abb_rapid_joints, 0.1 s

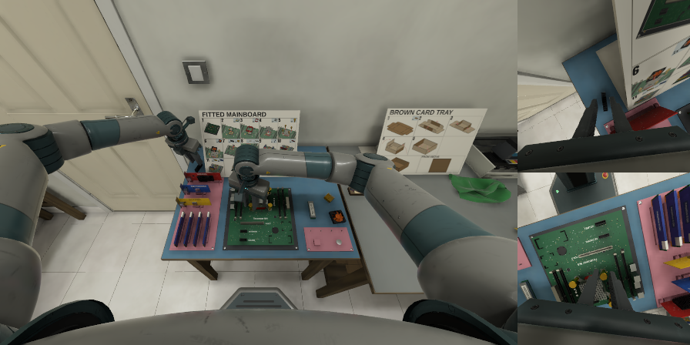R joints 61 13 -84 105 -119 96 114, 479 32 72, 0 -1 -100, 41 91 0, 25. L joints 78 41 -102 80 -102 57 -156, 717 294 56, 20 -7 -98, -35 -94 0, 29. Torso joints 804. Base. Head 0 52. Camera 132 2 722, 61 0 -79, 0 -100 0
T_ROB_R: MoveAbsJ [60.6,13.0,-84.5,105.4,-118.5,96.1,113.9], vmax, fine, tool0;
T_ROB_R: g_MoveTo 24.8;
T_ROB_L: MoveAbsJ [77.7,40.7,-102.2,80.2,-101.9,57.3,-156.1], vmax, fine, tool0;
T_ROB_L: g_MoveTo 29.5;
Set_torso [803.9];
Set_base [0.0,0.0,0.0];
Set_head [-0.1,51.9];

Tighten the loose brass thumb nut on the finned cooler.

T_ROB_R: MoveAbsJ [65.1,13.5,-90.0,105.6,-115.3,90.8,78.8], vmax, fine, tool0;
Set_base [-0.1,0.0,0.0];
